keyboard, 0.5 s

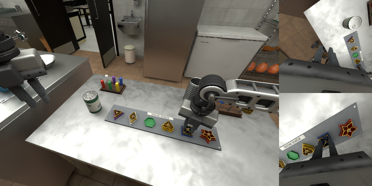R 200 411 236, 0 100 0, 85 0 -52, 20. L -271 218 206, 0 100 0, 83 0 55, 20. Base. Head 3 43. Camera 450, 0 68 73, 100 0 0

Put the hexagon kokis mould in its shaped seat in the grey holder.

R> d47 r57 w16 e7 z6
